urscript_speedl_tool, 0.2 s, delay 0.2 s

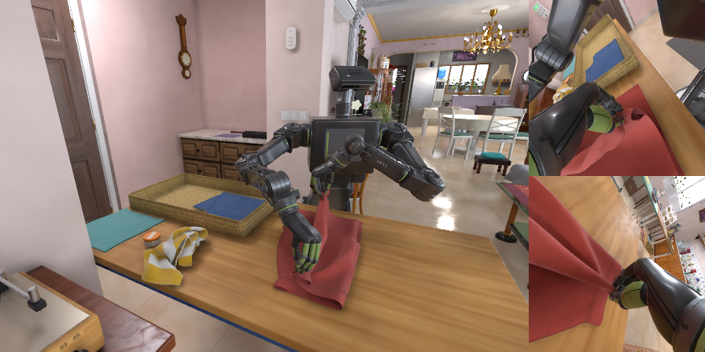R 93 431 575, -17 95 -26, 85 0 -53, 2, tips 14 38 125, 20 55 125, 2 54 127, -13 48 121, -27 50 109. L 218 372 946, 1 100 1, 93 0 -37, 0, tips 14 -38 125, 22 -52 126, 3 -55 126, -13 -48 122, -28 -49 109. Base. Camera 1295, 0 31 95, 100 1 0

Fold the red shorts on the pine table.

speedl(in_tool([0.007, -0.013, 0.025, 0.00, 0.00, 0.00]), a=5) # right
rq_move(255) # right
set_thumb([0.000, 0.000, 0.000]) # right
set_index([0.000, 0.000, 0.000]) # right
set_middle([0.000, 0.000, 0.000]) # right
set_ring([0.000, 0.000, 0.000]) # right
set_little([0.000, 0.000, 0.000]) # right
speedl(in_tool([0.010, -0.058, 0.081, 0.00, 0.00, 0.00]), a=5) # left
rq_move(255) # left
set_thumb([0.000, 0.000, 0.000]) # left
set_index([0.000, 0.000, 0.000]) # left
set_middle([0.000, 0.000, 0.000]) # left
set_ring([0.000, 0.000, 0.000]) # left
set_little([0.000, 0.000, 0.000]) # left
set_base([0.000, 0.000, 0.00])
